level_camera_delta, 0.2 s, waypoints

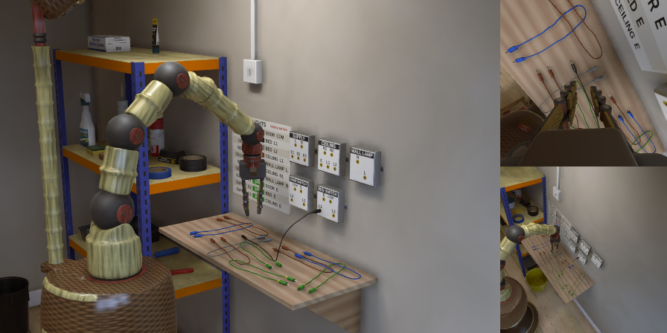R 8 723 2300, 1 100 6, 100 -1 9, 30. Base. Camera 854, 0 24 97, 100 0 0

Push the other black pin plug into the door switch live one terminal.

R470562532496463500500 B501499500
